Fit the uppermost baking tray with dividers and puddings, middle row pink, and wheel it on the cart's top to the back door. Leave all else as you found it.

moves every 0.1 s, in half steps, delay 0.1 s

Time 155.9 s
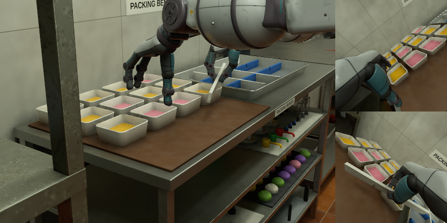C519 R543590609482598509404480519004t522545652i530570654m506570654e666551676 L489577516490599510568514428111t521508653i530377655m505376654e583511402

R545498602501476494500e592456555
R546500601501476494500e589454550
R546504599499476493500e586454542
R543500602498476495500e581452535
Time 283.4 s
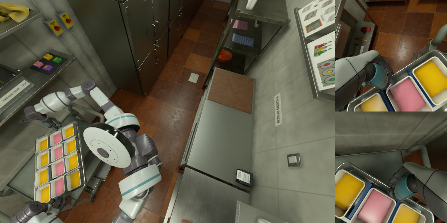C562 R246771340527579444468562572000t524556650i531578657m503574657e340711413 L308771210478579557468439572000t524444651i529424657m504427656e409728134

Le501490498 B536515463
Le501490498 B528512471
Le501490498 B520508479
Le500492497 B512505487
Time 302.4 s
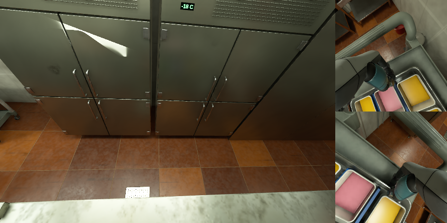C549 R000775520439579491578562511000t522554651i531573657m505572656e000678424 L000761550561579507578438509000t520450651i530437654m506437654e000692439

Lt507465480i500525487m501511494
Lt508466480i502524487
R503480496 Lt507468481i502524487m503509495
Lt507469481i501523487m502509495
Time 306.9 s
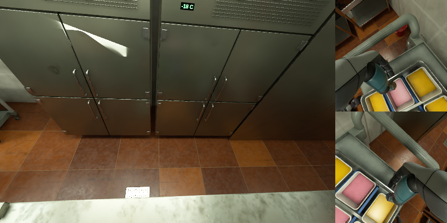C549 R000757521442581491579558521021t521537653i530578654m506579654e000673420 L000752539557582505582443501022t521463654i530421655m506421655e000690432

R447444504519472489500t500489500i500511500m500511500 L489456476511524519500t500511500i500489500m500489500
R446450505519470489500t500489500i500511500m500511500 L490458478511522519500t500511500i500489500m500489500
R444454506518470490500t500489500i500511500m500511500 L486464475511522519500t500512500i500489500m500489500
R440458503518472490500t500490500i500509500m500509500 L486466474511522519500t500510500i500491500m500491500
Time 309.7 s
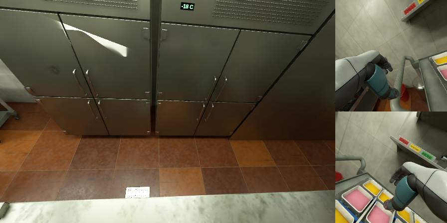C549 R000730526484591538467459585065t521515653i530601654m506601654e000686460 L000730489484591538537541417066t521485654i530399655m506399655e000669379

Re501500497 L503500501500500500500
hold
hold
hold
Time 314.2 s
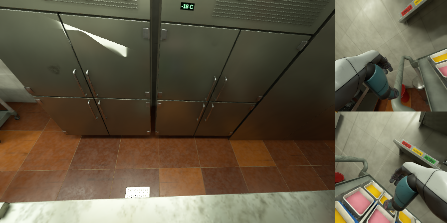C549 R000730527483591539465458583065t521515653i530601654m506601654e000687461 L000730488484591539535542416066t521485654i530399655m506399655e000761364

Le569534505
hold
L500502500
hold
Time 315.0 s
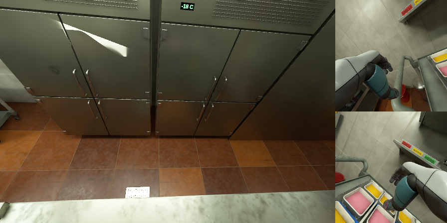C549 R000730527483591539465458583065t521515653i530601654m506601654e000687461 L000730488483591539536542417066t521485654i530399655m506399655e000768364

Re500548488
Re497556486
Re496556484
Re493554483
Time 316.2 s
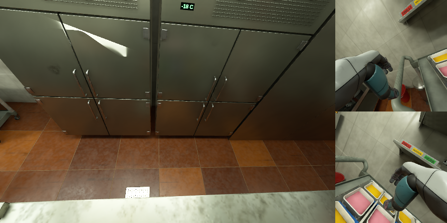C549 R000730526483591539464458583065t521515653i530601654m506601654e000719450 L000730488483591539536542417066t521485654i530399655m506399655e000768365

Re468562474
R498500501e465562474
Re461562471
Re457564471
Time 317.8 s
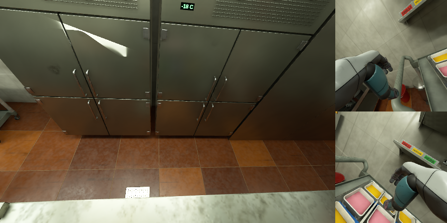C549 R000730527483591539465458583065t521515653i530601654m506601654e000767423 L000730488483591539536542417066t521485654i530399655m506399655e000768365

Re413522466
Re422516470
hold
hold
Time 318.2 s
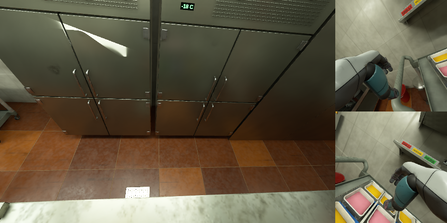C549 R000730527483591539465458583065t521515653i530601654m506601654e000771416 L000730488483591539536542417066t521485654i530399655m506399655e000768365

R503500501500500500500
hold
hold
hold
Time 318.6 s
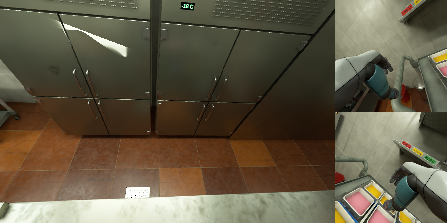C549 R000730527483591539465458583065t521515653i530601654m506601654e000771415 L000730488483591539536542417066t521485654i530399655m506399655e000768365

B500501499
B500503498
B500504496
R497500499 B500506494
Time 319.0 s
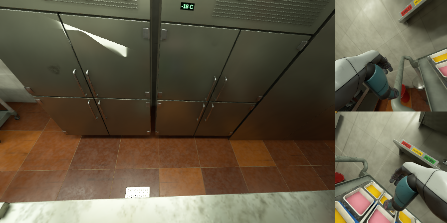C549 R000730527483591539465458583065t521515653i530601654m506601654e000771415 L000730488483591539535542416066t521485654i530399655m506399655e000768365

B501508492
B501510491
B501512489
B500513487
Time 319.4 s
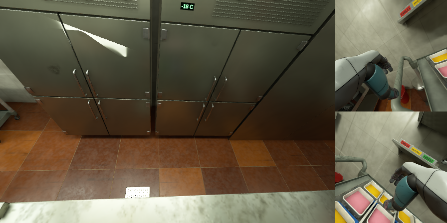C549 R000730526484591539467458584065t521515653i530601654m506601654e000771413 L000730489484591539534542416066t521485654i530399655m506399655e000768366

B500515485
B501517484
B501518483
B501520481
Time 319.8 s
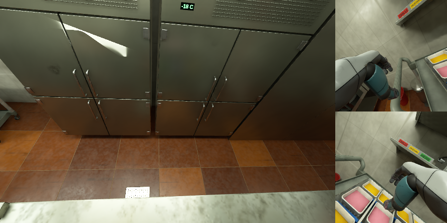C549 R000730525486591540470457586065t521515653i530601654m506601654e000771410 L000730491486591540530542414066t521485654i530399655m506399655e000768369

B501521479
B502523478
B502524476
L500500500 B501526475
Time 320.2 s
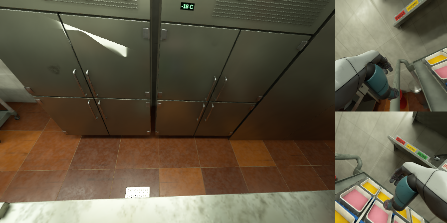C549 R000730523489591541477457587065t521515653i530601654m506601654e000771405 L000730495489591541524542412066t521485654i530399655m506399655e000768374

B501527474
B502529473
B502530471
B502531470
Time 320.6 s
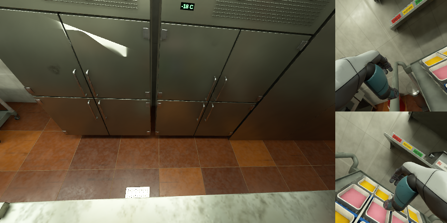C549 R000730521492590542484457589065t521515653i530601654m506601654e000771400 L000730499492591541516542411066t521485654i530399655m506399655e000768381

B502532469
B502533468
B503534466
B503535466
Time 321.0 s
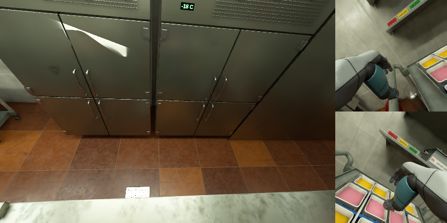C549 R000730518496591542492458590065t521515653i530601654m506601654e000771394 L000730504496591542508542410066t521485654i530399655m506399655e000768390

B502536465
B502537464
B503538463
B503539463
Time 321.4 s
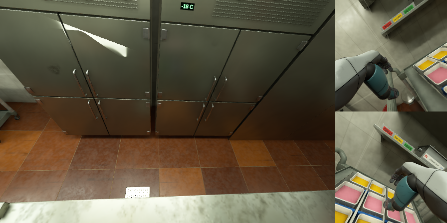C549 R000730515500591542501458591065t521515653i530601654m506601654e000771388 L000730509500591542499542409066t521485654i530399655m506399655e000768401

B503539463
B503539462
B503539462
B503540461
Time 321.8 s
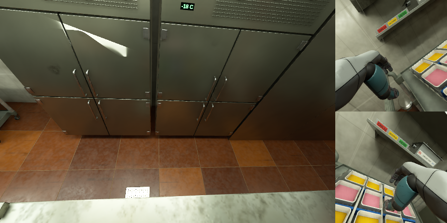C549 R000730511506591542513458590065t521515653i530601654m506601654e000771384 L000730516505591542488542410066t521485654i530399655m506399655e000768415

B503541461
B503541461
B503540461
B503540460
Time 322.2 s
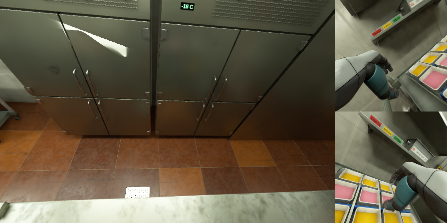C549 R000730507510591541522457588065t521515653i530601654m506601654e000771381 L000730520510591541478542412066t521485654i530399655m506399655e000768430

B503541460
B503541461
B503540461
B503540461
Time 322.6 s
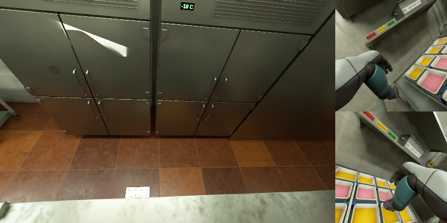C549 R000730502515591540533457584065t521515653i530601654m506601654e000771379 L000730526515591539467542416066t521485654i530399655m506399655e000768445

B502540462
B502539462
B503538463
B503538463
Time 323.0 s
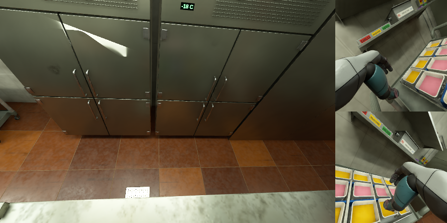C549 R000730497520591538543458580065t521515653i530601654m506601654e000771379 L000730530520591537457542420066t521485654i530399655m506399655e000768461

B503538464
B503537464
B502536465
B502535466
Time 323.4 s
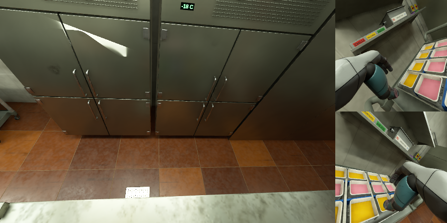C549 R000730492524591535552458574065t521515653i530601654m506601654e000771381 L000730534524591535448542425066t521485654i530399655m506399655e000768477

B502534468
B502532469
B502531469
B502531470
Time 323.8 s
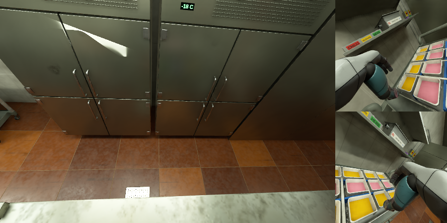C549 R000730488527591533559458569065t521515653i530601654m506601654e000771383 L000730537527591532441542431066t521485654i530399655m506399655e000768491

B502530471
B502528473
B502527474
B502525476
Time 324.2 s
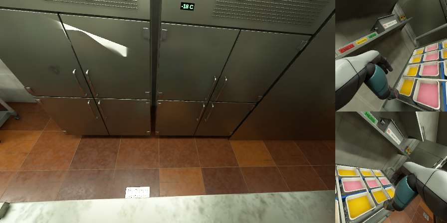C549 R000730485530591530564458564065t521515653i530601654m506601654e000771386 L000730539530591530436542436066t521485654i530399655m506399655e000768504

B501524477
B501522478
B501521479
B501519481
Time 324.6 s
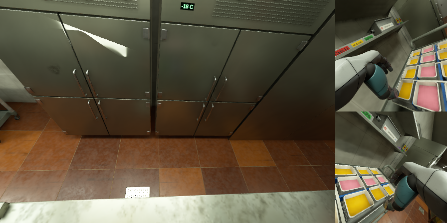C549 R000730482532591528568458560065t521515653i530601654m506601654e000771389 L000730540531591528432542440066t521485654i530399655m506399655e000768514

B501518483
B501516485
B501515486
B500513488
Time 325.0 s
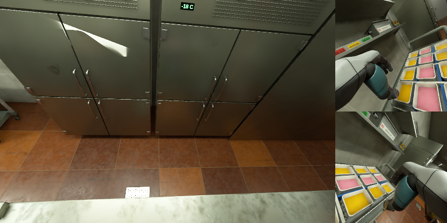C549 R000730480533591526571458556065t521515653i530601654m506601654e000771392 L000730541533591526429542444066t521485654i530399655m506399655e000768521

B500511490
B501509491
B501507493
B500505495
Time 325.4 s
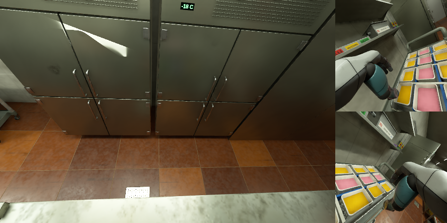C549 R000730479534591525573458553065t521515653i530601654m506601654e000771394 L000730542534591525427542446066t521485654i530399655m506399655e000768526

B500504496
hold
B499501499
B498502498
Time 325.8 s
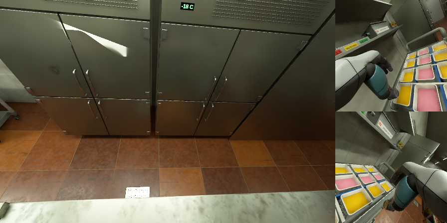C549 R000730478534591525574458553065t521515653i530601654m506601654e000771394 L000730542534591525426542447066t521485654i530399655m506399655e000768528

B496505496
B493509494
B491512492
B489514490
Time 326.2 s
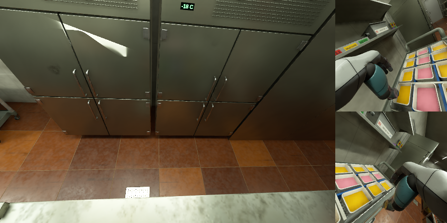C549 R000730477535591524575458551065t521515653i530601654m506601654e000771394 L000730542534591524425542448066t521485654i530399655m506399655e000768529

B486516488
B484519487
B483521485
B481524483
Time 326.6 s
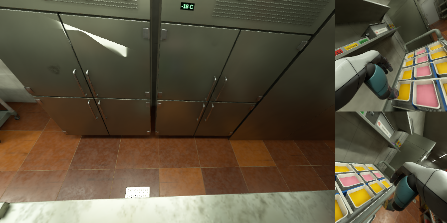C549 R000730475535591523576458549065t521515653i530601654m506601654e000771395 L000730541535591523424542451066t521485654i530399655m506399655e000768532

B479526481
B477528479
B476530478
B474532477
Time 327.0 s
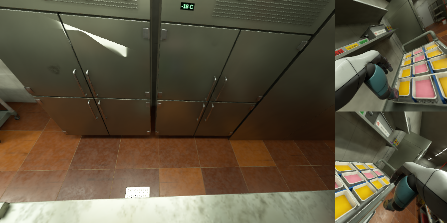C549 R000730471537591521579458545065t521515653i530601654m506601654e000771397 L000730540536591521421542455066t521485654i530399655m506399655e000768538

B473534476
B472535475
B471536474
B470538473
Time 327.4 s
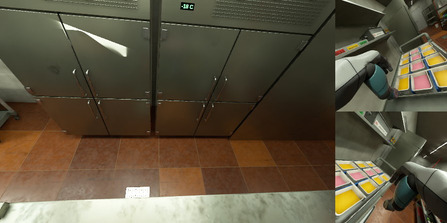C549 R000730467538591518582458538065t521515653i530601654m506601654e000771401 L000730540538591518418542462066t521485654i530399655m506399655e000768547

B469539472
B469540471
B468540471
B468540471
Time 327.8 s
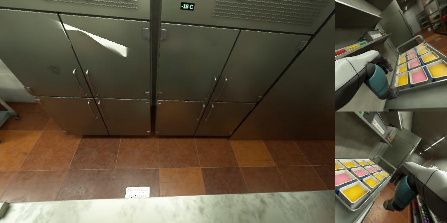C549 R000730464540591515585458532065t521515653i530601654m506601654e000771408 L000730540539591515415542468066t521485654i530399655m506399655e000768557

B468540471
B468541471
B468541471
B468540471
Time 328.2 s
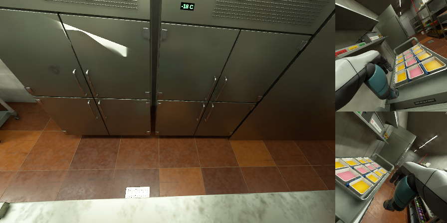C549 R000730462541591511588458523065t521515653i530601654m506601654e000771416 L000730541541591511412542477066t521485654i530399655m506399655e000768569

B468539472
B469538473
B470537473
B472536474
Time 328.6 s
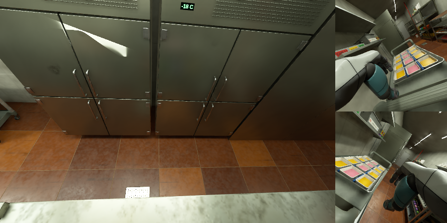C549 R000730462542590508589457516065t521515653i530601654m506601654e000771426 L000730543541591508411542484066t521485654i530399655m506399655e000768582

B473535475
B473534476
B474532477
B476529479
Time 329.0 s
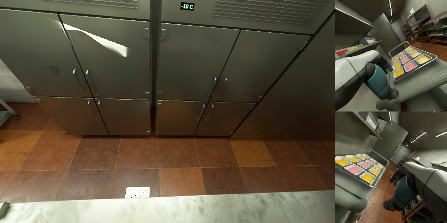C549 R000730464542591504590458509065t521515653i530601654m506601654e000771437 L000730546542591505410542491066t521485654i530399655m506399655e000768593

B478527480
B480525482
B482523483
B483521485
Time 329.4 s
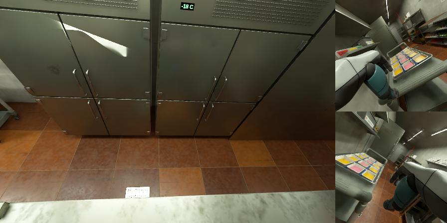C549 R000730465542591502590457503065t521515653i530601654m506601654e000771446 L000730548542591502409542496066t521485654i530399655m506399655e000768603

B485518487
B487515489
B490513491
B492510493
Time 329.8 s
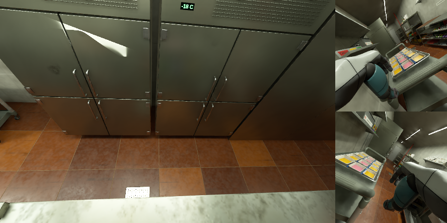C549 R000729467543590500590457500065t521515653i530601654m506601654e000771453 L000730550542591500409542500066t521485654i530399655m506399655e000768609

B494507495
B496504496
hold
hold
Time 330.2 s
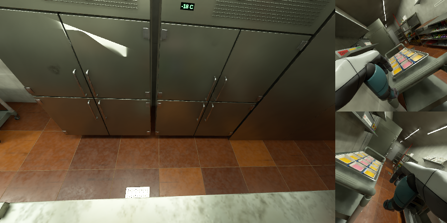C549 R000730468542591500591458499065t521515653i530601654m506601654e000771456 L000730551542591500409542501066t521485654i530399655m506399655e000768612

hold
hold
hold
hold
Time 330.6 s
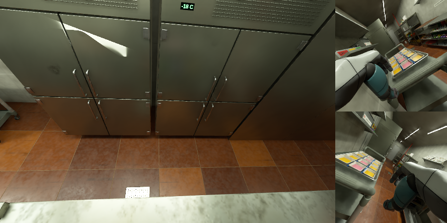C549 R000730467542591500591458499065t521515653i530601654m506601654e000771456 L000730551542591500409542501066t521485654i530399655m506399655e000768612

hold
hold
hold
R510518538e496496472 L510518538
R521538575e498490446 L519536576
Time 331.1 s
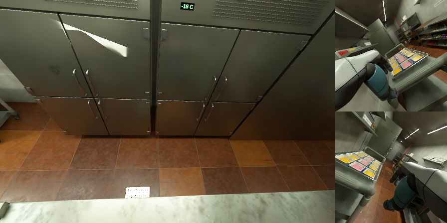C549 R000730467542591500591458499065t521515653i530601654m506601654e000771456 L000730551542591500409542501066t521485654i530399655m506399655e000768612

R528548588e506484437 L526548588
R533548580e517478443 L532548578
R542558555e515486473 L542554555
R550568529 L550564532
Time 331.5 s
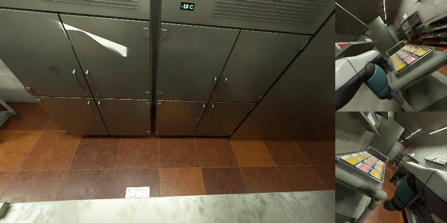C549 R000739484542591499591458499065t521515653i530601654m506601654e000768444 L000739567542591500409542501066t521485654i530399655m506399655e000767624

R551576513 L551576513
R550576504e500498496 L548578503
R541574500e498496485 L538574499
R532566496e500494479 L530566497
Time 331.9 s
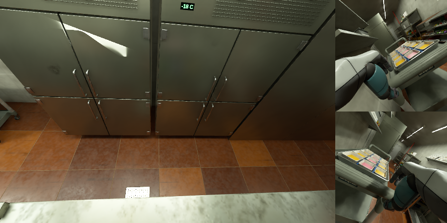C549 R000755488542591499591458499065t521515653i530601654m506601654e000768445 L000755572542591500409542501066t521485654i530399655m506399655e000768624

R524558498e499496487 L526556497
R521544500 L522544499
R513524499 L512526500
R504510500
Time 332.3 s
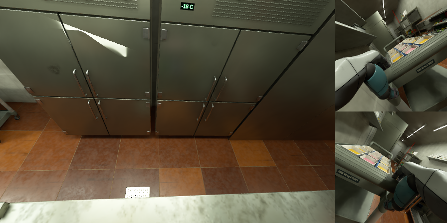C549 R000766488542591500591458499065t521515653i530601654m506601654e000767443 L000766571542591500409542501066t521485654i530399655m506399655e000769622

hold
hold
hold
hold
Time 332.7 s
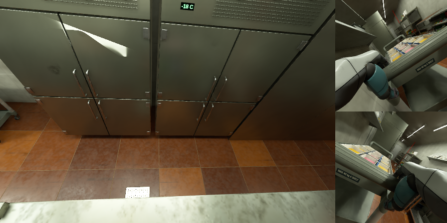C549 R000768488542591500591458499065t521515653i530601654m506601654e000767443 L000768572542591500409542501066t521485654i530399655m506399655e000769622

R499502498 L501500497
hold
hold
R501500497
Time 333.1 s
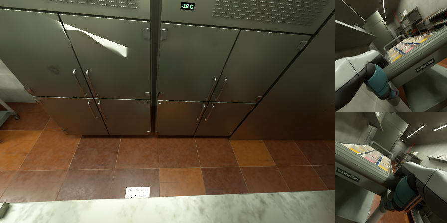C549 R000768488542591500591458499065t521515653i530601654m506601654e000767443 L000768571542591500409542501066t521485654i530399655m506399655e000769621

hold
hold
Rt500506500i500496500 Lt500495500i500503500m500504500
Rt500507500i500495500 Lt500493500i500505500m500505500
Lm500506500
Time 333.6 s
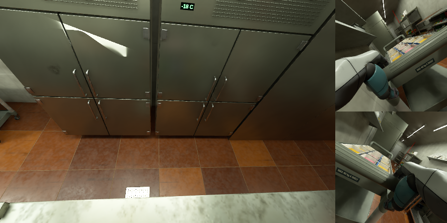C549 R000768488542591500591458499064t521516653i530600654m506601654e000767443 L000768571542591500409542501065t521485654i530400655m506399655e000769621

Rt500504500i500496500 Lt500495500i500505500m500506500
Rt500504500i500496500 Lt500496500i500506500m500506500
Ri500496500 Lt500496500i500506500m500506500
Rt500503500i500496500 Lt500496500i500506500m500506500
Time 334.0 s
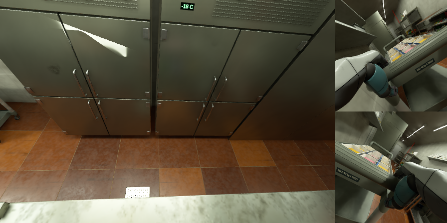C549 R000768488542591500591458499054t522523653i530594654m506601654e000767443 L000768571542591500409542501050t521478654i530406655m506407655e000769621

Rt500504500i500496500 Lt500496500i500506500m500506500
Ri500496500 Lt500495500i500506500m500506500
Rt500504500i500496500 Lt500495500i500506500m500506500
Rt500504500i500496500 Lt500495500i500506500m500506500
